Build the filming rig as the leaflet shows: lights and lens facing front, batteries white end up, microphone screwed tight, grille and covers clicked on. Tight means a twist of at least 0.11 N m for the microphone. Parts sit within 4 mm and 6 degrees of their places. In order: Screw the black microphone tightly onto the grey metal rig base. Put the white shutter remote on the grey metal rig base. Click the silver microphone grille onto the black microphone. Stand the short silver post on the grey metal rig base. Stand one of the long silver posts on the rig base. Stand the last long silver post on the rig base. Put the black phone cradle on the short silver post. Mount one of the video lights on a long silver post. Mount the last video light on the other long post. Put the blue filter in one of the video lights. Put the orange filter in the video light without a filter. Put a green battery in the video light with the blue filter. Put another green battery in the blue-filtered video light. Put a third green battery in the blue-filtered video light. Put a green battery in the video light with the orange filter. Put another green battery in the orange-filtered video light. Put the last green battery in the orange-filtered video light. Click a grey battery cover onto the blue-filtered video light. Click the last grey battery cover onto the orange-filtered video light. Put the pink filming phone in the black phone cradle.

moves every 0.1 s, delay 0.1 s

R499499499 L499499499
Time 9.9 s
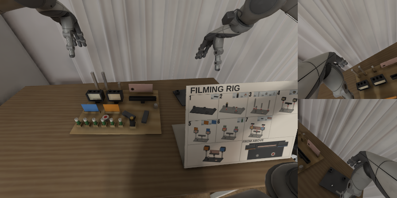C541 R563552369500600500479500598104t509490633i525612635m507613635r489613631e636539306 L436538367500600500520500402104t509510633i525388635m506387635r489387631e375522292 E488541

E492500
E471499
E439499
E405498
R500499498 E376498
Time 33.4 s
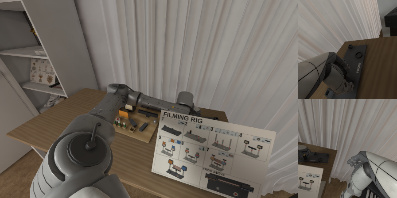C533 R635569306474595514556504583104t509490633i525612635m507613635r489613631e644559199 L574634390500600500420500440029t515472634i526428635m507426635r489457571e464575374 E546533

L494500513e500495501
L489499514
L489499514t501495499
L484499505t501494499
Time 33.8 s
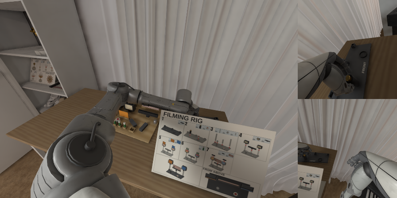C533 R635569306474596514556504583104t509490633i525612635m507613635r489613631e644559199 L571634395500600500420500440031t514474634i526427635m507427635r489457571e462572374 E546533

L480499493
L491499484t500499500
L505499481t500501500
L514500478
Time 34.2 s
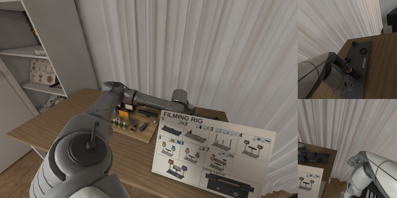C533 R635569306474596514556504583104t509490633i525612635m507613635r489613631e644559199 L568634392500600500420500440031t515471634i525421636m507427635r489457571e458572374 E546533

L515500478i500507499
L517500492i500506499
L516500508i500501500
L506499515
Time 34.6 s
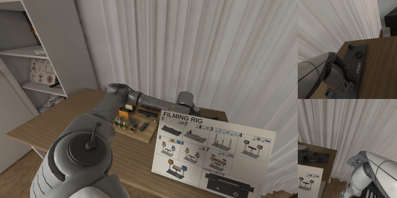C533 R635569306474595514556504583104t509490633i525612635m507613635r489613631e644559199 L574634390500600500420500440029t515472634i526428635m507426635r489457571e464574374 E546533

L494499512i500499500
L489499514i500499500
L489499515t501495500
L485499504
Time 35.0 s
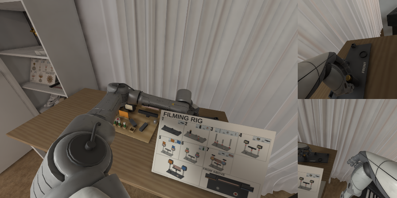C533 R635569306474596514556504583104t509490633i525612635m507613635r489613631e644559199 L572634395500600500420500440033t514476634i526427635m507427635r489457571e462574374 E546533

L480499492t501496500e483496499
L490500484t500500499e495498500
L505499482t500501500e509505500
L514500478e517509500
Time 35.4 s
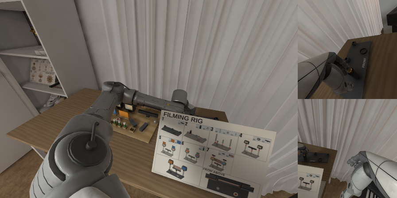C533 R635569306474596514556504583104t509490633i525612635m507613635r489613631e644559199 L568633392500600500420500440031t515471634i525421636m507427635r489457571e458572374 E546533

L515500478i500507499e518508500
L517500492i500506499
L516500508i500501500
L505499515
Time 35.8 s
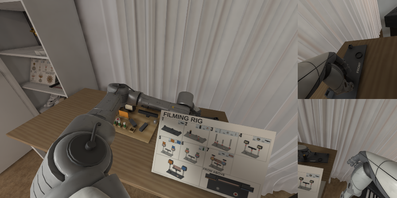C533 R635569306474595514556504583104t509490633i525612635m507613635r489613631e644559199 L574634390500600500420500440029t515472634i526428635m507426635r489457571e464574374 E546533

L494499513
L489499514i500499500
L490499514
L485500504t501495499
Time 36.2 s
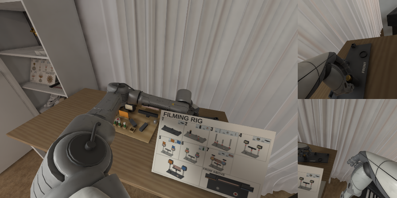C533 R635569306474596514556504583104t509490633i525612635m507613635r489613631e644559199 L571634395500600500420500440032t514474635i526427635m507427635r489457571e462573374 E546533

L480499493
L490499485t500499500
L505499482t500501500
L514500478
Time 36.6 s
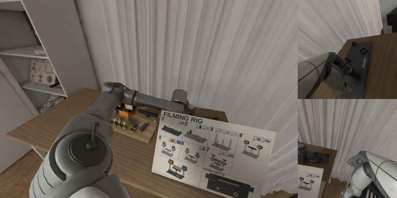C533 R635569306474596514556504583104t509490633i525612635m507613635r489613631e644559199 L568634392500600500420500440032t515472634i525421636m507427635r489457571e458573373 E546533

L515500478i500506499e519504501
L516500492i500506499
L516500508i500501500
L506499515
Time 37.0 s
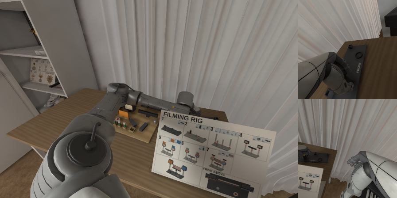C533 R635569306474595514556504583104t509490633i525612635m507613635r489613631e644559199 L574634390500600500420500440029t515472634i526428635m507426635r489457571e464574374 E546533

L494499512
L488499514i500499500
L489499514t501495500
L485499505t501495500
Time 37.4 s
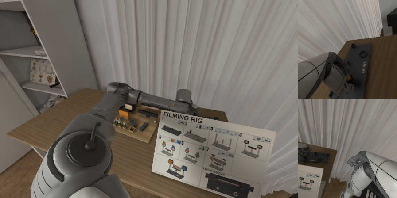C533 R635569306474596514556504583104t509490633i525612635m507613635r489613631e644559199 L571634395500600500420500440031t514474634i526426635m507427635r489457571e461573374 E546533

L480499493
L490499484t500499500
L505499481t500501500
L515500478i500504500
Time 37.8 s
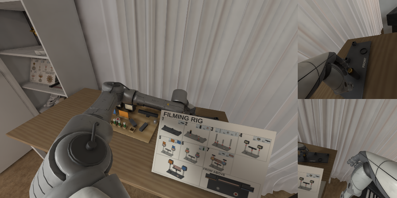C533 R635568306474596514556504583104t509490633i525612635m507613635r489613631e644559199 L568633392500600500420500440032t515471634i525421636m507427635r489457571e458573374 E546533

L516500478i500507499
L516500492i500506499
L516500508i500501500e521500501
L506500515i500499500
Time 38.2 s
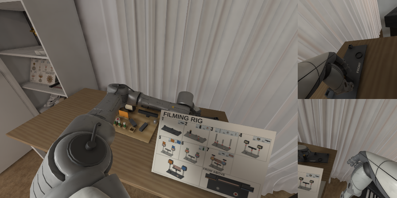C533 R635569306474595514556504583104t509490633i525612635m507613635r489613631e644559199 L574634390500600500420500440029t515472634i526428635m507426635r489457571e464574374 E546533

L494499513
L488499514
L491500515t501495499
L496500509t501494499
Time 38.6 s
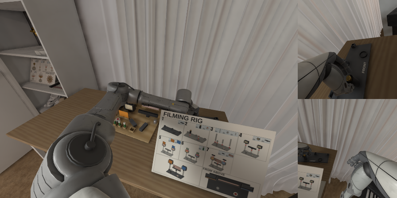C533 R635569306474596514556504583104t509490633i525612635m507613635r489613631e644559199 L572634395500600500420500440032t514475634i526427635m507427635r489457571e462573374 E546533

hold
Lt500499500
hold
L498499498
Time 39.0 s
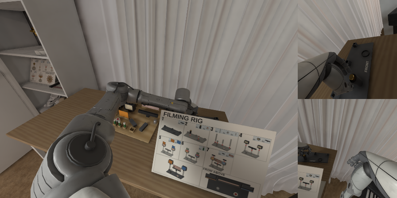C533 R635569306474595514556504583104t509490633i525612635m507613635r489613631e644559199 L571634396500600500420500440029t515472634i526427635m507427635r489457571e461572374 E546533

L489498494
L481497488
L490498484
L506499482t500501500
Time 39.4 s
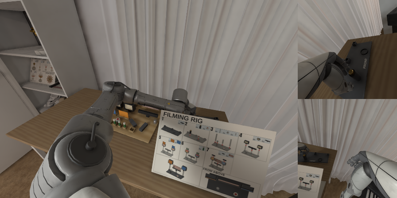C533 R635569306474595514556504583104t509490633i525612635m507613635r489613631e644559199 L566633393500600500420500440031t515472634i526422636m507427635r489457571e457572374 E546533

L515500478
L515500478i500507499
L516500492
L516500508i500501500
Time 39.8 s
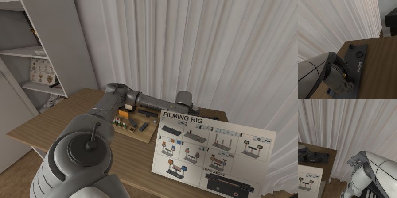C533 R635569306474595514556504583104t509490633i525612635m507613635r489613631e644559199 L572633388500600500420500440030t515473634i526428635m507425636r489457571e462574374 E546533

L506499515i500499500
L494499513
L489499514t500498500
L489499514t501495499e494496500
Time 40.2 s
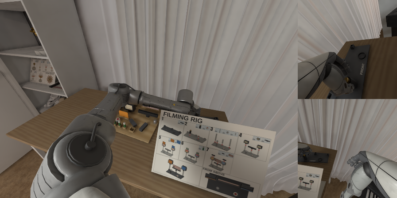C533 R635569306474595514556504583104t509490633i525612635m507613635r489613631e644559200 L572633394500600500420500440034t514477635i526427635m507427635r489457571e462574374 E546533

L484500505t501494499e489495500
L480499493
L490499484t500499500
L506499481t500501500
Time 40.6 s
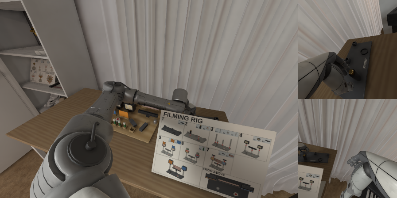C533 R635569306474595514556504583104t509490633i525612635m507613635r489613631e644559199 L566633393500600500420500440030t515471634i525423636m507427635r489457571e457572374 E546533

L515500478
L515500478i500507499
L516500492i500505500
L516500508i500501500
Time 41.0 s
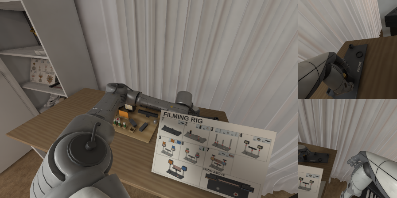C533 R635569306474595514556504583104t509490633i525612635m507613635r489613631e644559199 L572633388500600500420500440030t515472634i526428635m507425636r489457571e462574374 E546533

L506499515i500499500
L494499513
L489499514t500498500
L489499515
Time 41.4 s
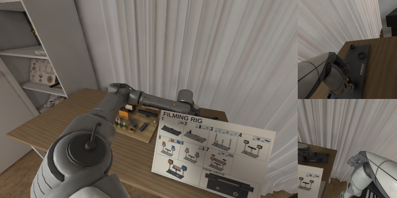C533 R635569306474595514556504583104t509490633i525612635m507613635r489613631e644559200 L572633394500600500420500440034t514476634i526427635m507427635r489457571e462574374 E546533

L485499505t501494500e489495500
L480499493
L490499484t500499500
L505499481t500501500
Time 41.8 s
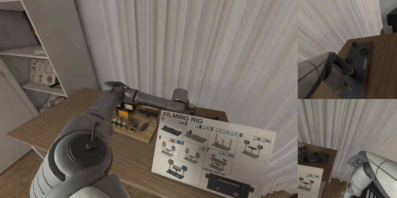C533 R635569306474595514556504583104t509490633i525612635m507613635r489613631e644559199 L567633393500600500420500440030t515471634i526423636m507427635r489457571e457572374 E546533

L514500478
L515500479i500507499
L516500492i500505499
L516500508i500501500
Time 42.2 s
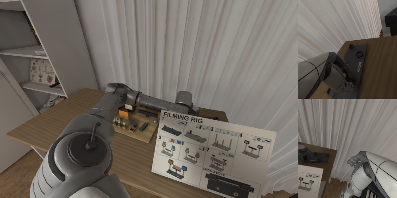C533 R635569306474595514556504583104t509490633i525612635m507613635r489613631e644559199 L572633388500600500420500440029t515472634i526428635m507425636r489457571e462574374 E546533

L506499515i500499500
L494499513
L489499514
L489499514
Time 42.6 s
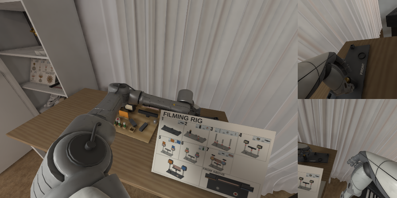C533 R635569306474595514556504583104t509490633i525612635m507613635r489613631e644559200 L572633394500600500420499440033t514476635i526427635m507427635r489457571e462574374 E546533

L485499504t501495499
L480499493t501496499e483496499
L490499485t500499500e495498500
L505499482t500501500
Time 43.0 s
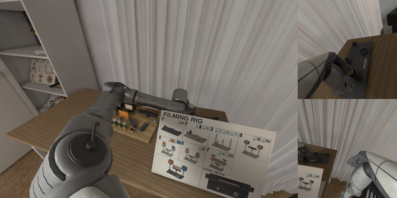C533 R635569306474595514556504583104t509490633i525612635m507613635r489613631e644559199 L566633393500600500420500440030t515471634i526423636m507427635r489457571e457572374 E546533

L514500478i500504500
L515500478i500507499
L517500492
L516499507i500501500
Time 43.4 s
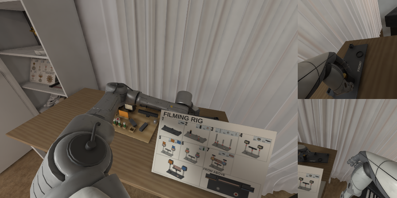C533 R635569306474595514556504583104t509490633i525612635m507613635r489613631e644559199 L572633388500600500420500440030t515472634i525428635m507425636r489457571e462574374 E546533

L506499515i500499500
L494499513
L489499514i500499500
L490499514t501495500
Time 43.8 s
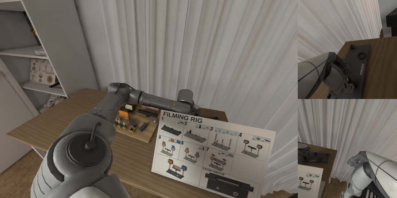C533 R635568306474595514556504583104t509490633i525612635m507613635r489613631e644559200 L572633394500600500420499440033t514476634i526427635m507427635r489457571e462573374 E546533

L495500500
L497501486t501495500
L498501485t500498500
hold
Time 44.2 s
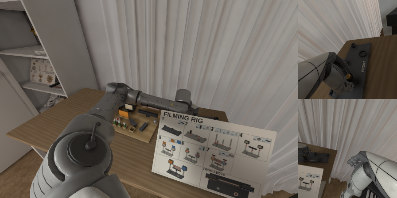C533 R635569306474595514556504583104t509490633i525612635m507613635r489613631e644559199 L571633392500600500420500440028t515471634i526426635m507427635r489457571e460574374 E546533

Lt500501500
Lt500502500
L500499498t500498500i500501500m500502500
Lt501495500i500504500m500505500
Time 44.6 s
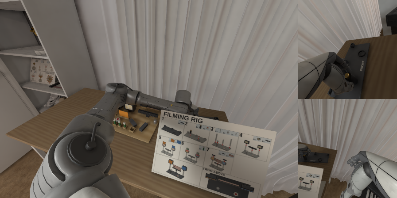C533 R635569306474595514556504583104t509490633i525612635m507613635r489613631e644559199 L570634392500600500420500440028t515471634i526427635m507427635r489457571e460574374 E546533

Lm500505500
Lt501496500i500504500m500505500
Lt500501500i500504500m500501500
Lt500501500i500505500
Lt501490497i499503499m500505498r500500499
Lt502481494i499507497m499509496r500500497
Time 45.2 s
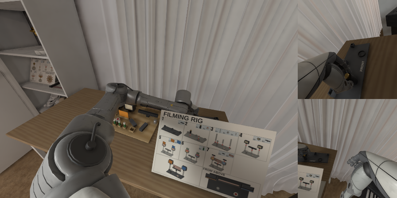C533 R635569306474595514556504583104t509490633i525612635m507613635r489613631e644559199 L571634392500600500420500440019t516467634i526432636m507432635r489457571e460574374 E546533

Lt501483495r500500497
Lt501482494i499508497m500509496r500500497
Lt501483495r500500497
Lt501483495m500508497r500500497
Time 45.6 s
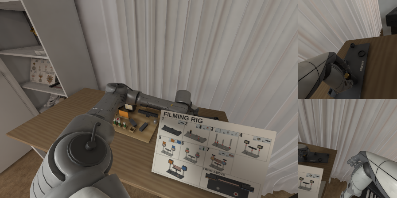C533 R635569306474595514556504583104t509490633i525612635m507613635r489613631e644559199 L570634391500600500420500440017t516466634i526432635m507433635r489457567e460574374 E546533

Lt501483495r500500497
L500499498500503500500t501483495r500499497
L500499498500516500500t501483495r500499497
L500499498500531500500t501483495r500499497e497483502
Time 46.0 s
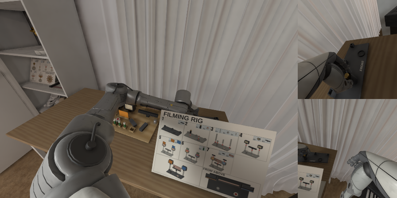C533 R635569306474595514556504583104t509490633i525612635m507613635r489613631e644559199 L570634391499600500415499448017t516465634i526432635m507433635r489456563e460572374 E546533

L500499498500539500500t501483495i498509498r500499498
L500499498500540499500t501482494m500509497r500499499
L500499499500540500500t501479493i498512497m500511496r500498499
L500499498500538500500t501478492i498513496
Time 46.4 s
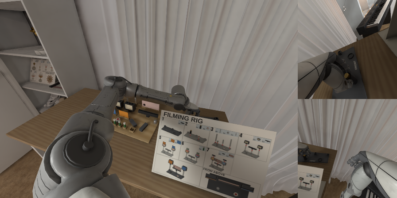C533 R635569306474596514556504583104t509490633i525612635m507613635r489613631e644559199 L571634392500600500400500501016t516465634i525431635m506434635r489454561e461564375 E546533

L500499497499525500500t501476491i498514495m500511495
L500499495499511500500t501476491i498515495
Lt501476491m500508496
Lt501476491
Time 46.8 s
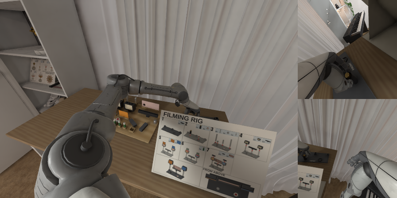C533 R635569306474596514556504583104t509490633i525612635m507613635r489613631e644559199 L571634392500600500403500523015t516464634i525430635m505435634r489453560e464563375 E546533

L500499495500502500500t500476491
L500499496500511500500t500476491
L500499497500521501500t500476491m501508496
L500499497500527501500t500477491
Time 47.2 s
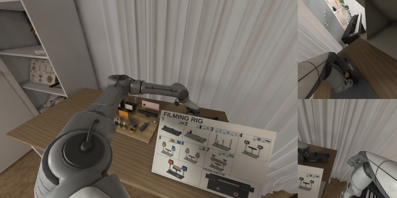C533 R635569306474596514556504583104t509490633i525612635m507613635r489613631e644559199 L571634392500600500407500536014t516464634i525430636m505437634r489453560e466565375 E546533

R500500498 L500499495500526500500t499477491
L499498494500517500500t499477491i499517494m501505497
Lt499477491
Lt499476491i499518494m500504498
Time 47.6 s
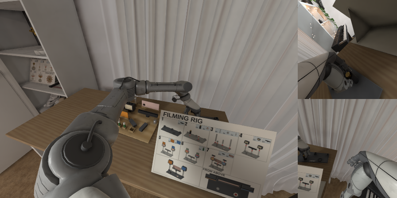C533 R634569306474595513556504583104t509490633i525612635m507613635r489613631e644559198 L571634392501600500418501557013t516464633i525430635m506439633r489453560e471567374 E546533

Lt499476491
Lt499481494i498514496m500503499
L498498495t499494498i499505499m501501499
L498497495t500500499i500499500m500499500
L498496495500501501500t500501500
L498494495i500499500m500498500
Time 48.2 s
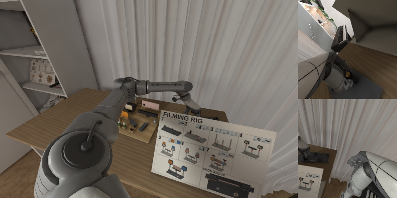C533 R634569306474595514556504583104t509490633i525612635m507613635r489613631e644559199 L571634392501600500418501557015t516465634i526429636m506439634r489453560e471567374 E546533

L498490496t500500499
L499486498t500501499i500497500m501498499
L500481500t499505500i500495500m501493499r500501503
L501479501i500497500m501491501r500503506e509492500
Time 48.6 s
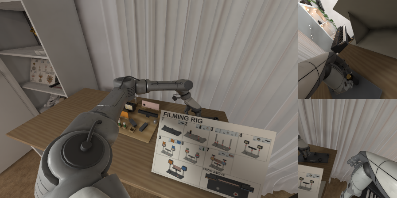C533 R634569306474595514556504583104t509490633i525612635m507613635r489613631e644559199 L571629392501600500418501558021t516467633i526426636m506435634r489453560e472565375 E546533

L501482501r500503507
L500487500i500502499r500502507
L500493499
Li500501500r500500503
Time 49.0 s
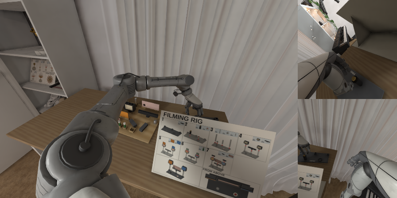C533 R635569306474595514556504583104t509490633i525612635m507613635r489613631e644559199 L571624393500600500418500557030t515472634i526425635m507426635r489457569e472562375 E546533

L500499498
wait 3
Lt500502501i500498501
Lt498509502i498489502m499508496
Lt496522502i496477502m499523476
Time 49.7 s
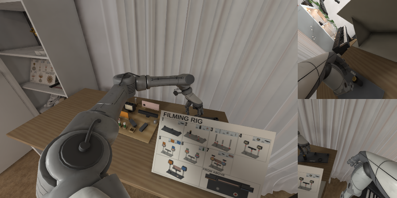C533 R635569306474595514556504583104t509490633i525612635m507613635r489613631e644559199 L571623393500600500418500557033t514474635i526424636m507427635r489457571e472562375 E546533

Lt495530499i493472499m499525459
Lt496527497i493476497m503512459
Li495486497m501502475
Lm500502490
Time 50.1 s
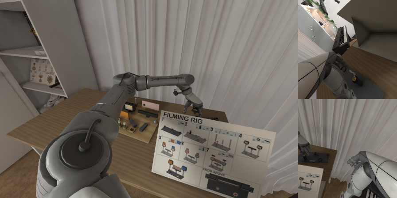C533 R635569306474595514556504583104t509490633i525612635m507613635r489613631e644559199 L571623393500600500418500557065t510504635i519394636m506452593r489457571e472562375 E546533

Lm500501494
hold
L495499498t501495501i500503501
L487498499t501491501i499507501
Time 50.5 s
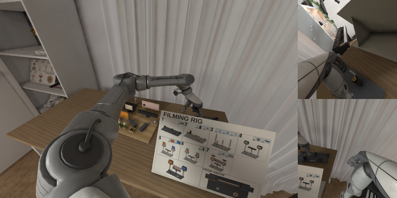C533 R635569306474595514556504583104t509490633i525612635m507613635r489613631e644559199 L571623393500600500418500557073t509510633i517390635m507453580r489457571e471562375 E546533

L474497501500501500500t502489500i500509500
L460497503500501499500t502490500i500510500
L450496503501501499500t502491500i500509500
L444496503501502499500t502490500i500510500e459492496
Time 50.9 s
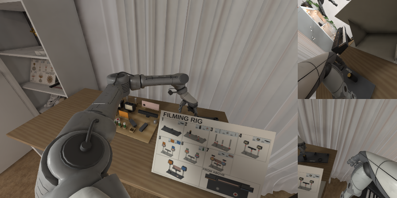C533 R634569306473595514556504583104t509490633i525612635m507613635r489613631e644559199 L559623394501600500419501558053t511496634i517402636m507453580r489457571e457560375 E546533

L442496504500502499500t502490500i500510499e459490494
L441496504500502498500t502489500i500509499e459491492
L441496504500502498500t502490500i500505500e460492489
L441496504500503499500t501498500i500505500e464489487
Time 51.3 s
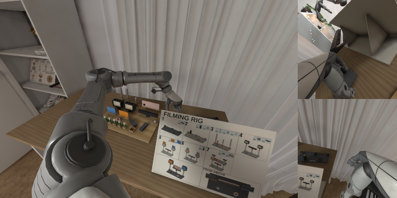C533 R635569306474595514556504583104t509490633i525612635m507613635r489613631e644559199 L535621396504600502420502560033t513483634i516414635m507453580r489457571e437554370 E546533

L441496504500503499500t500499500i500505500
L441496504500503499500
L441495505500502498500t500498500
L440496505500502498500t500499500i500501500
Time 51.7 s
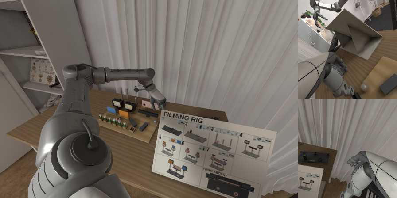C533 R635569306474595514556504583104t509490633i525612635m507613635r489613631e644559199 L511619399507600503423504563028t513481634i517419635m507453580r489457571e421546363 E546533

L440496504500503499500t501490499i501510499m500500498r500500498
L440496504501503499500t500498500i499501500m500500501r500500501
L441496504500502499500t500493499i500506499m500501500r500500499
L441496504500502499500t499503501i499496501m500500501r500500501
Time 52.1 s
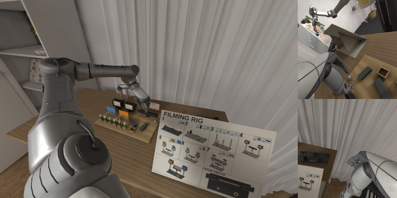C533 R635569306474595514556504583104t509490633i525612635m507613635r489613631e644559199 L487618401510599504425505566021t514475634i517424635m507453580r489457571e411537355 E546533

L441497504500502499500
L440498505500502499500
L442505505500502499500t500502500
L446516504501502499500
